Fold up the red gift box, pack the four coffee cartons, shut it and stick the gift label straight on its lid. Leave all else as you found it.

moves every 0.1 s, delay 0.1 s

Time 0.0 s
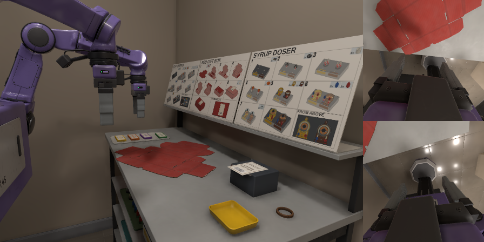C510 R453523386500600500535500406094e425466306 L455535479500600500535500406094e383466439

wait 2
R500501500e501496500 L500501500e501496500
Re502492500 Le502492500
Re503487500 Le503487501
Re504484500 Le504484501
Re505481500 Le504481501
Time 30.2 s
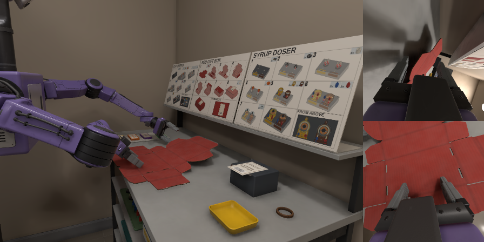C510 R455586478565569531542500409085e448539383 L495575543580538454531408478076e379515555

L527501464500504485500
L524496465501505487500
L513481471503507490500
L500466477505510493500
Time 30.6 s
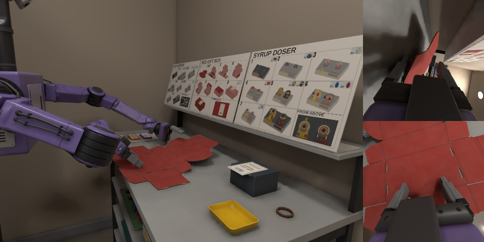C510 R455586478565569531542500409085e448539383 L503575531583525451515404477077e384522551

L486456481508514494500
L477454481510517495500
L471459481513518494500
L468463480514519492500
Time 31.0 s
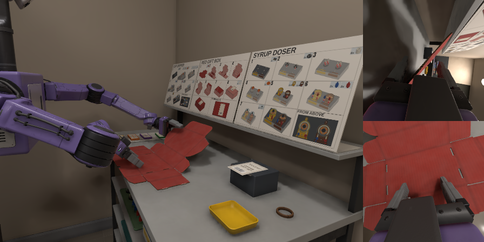C510 R455586478565569531542500409085e448539383 L498562525577524441504406467077e379512555

L467469480515518490500
L467473480516518489500
L466478480517517489500
L465482480517517488500
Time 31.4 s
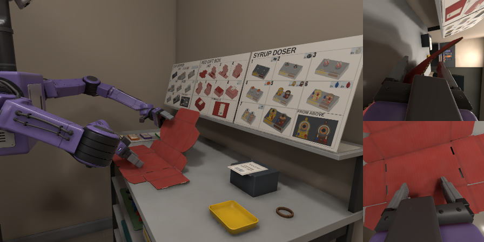C510 R455586478565569531542500409085e448539383 L488551518568527431486413452077e372504559

L464487479517516488500
L463490479516516488500
L462493479516515487500
L461496480516515487500
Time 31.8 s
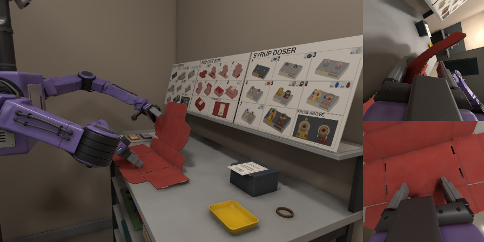C510 R455586478565569531542500409085e448539383 L476546512559531426465427442077e365498563

L461501480516515486500
L461505480516515486500
L461509480515515485500
L461512481514515485500
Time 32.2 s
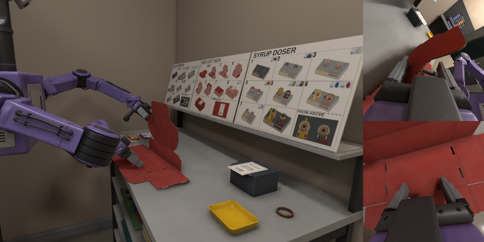C510 R455586478565569531542500409085e448539383 L463546505553536423445445437077e357497566

L462516482513515484500
L463519483513515484500
L467522484512513485500
L470523486511511486500
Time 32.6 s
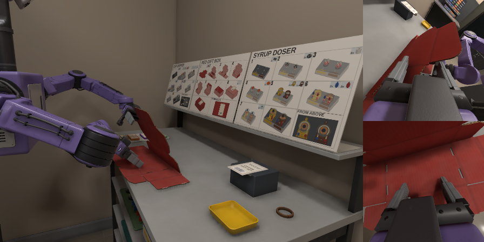C510 R455586478565569531542500409085e448539383 L450551499547538420427466441077e350499568

L473524487510508487500
L476523488509507488500
L483517491506505492500
hold
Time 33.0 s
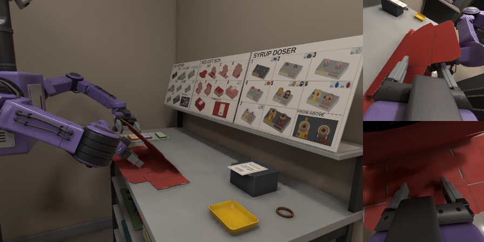C510 R455586478565569531542500409085e448539383 L441558495545540420418485445077e345503569

hold
L501502500
hold
hold
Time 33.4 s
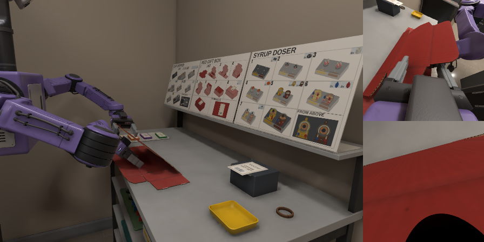C510 R455586478565569531542500409085e448539383 L439560494545541420416487447076e345503570

hold
L504500502499500501500
L513492506496497506500
L524483511493494512500
L533476515491491517500
L537474517490490518500
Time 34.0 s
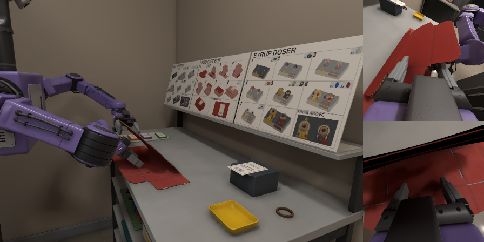C510 R455586478565569531542500409085e448539383 L444555497545540420421476444076e348500569

L539477517489488518500
L539481517489487517500
L540485517489486517500
L540488518490485517500
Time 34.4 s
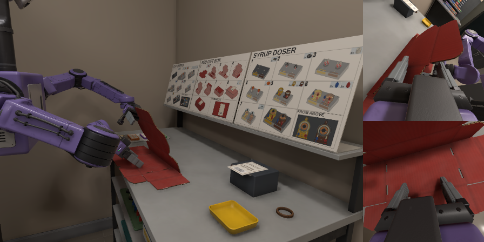C510 R455586478565569531542500409085e448539383 L456549502547540422436455438076e355496566

L542493519490485517500
L543497520490485517500
L544501521490485516500
L544504522490485516500
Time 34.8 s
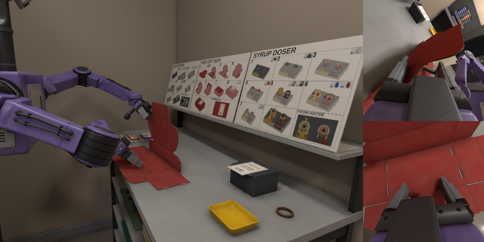C510 R455586478565569531542500409085e448539383 L469546508552541425456438435076e364493562

L543509524490485516500
L540514527491486516500
L531516536492487516500
R501508499 L519517545493488516500
